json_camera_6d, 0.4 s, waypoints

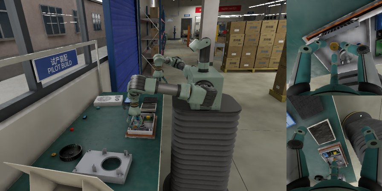R 132 -77 1563, 3 93 36, 53 29 -80, 142, tips 0 -82 147, 71 41 146, -71 41 146. L -59 212 1307, 2 93 36, 2 -36 93, 41, tips 0 27 147, 27 -16 148, -23 -13 147. Base. Camera 1545, -3 -93 -36
{"right": {"position": [0.132, -0.077, 1.563], "rotation": [0.848, -0.213, 0.485, 0.529, 0.291, -0.797], "gripper": 0.142, "thumb": [0.000, -0.082, 0.147], "index": [0.071, 0.041, 0.146], "middle": [-0.071, 0.041, 0.146]}, "left": {"position": [-0.059, 0.212, 1.307], "rotation": [-1.000, 0.014, 0.023, 0.016, -0.365, 0.931], "gripper": 0.041, "thumb": [0.000, 0.027, 0.147], "index": [0.027, -0.016, 0.148], "middle": [-0.023, -0.013, 0.147]}, "base": [0.000, 0.000, 0.000]}

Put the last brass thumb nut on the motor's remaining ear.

{"right": {"position": [0.132, -0.077, 1.563], "rotation": [0.848, -0.213, 0.485, 0.529, 0.292, -0.797], "gripper": 0.142, "thumb": [0.000, -0.082, 0.146], "index": [0.071, 0.041, 0.146], "middle": [-0.071, 0.041, 0.146]}, "left": {"position": [-0.042, 0.196, 1.254], "rotation": [-0.932, 0.155, -0.326, -0.360, -0.326, 0.874], "gripper": 0.042, "thumb": [0.000, 0.028, 0.147], "index": [0.025, -0.014, 0.147], "middle": [-0.025, -0.014, 0.147]}, "base": [0.000, 0.000, 0.000]}
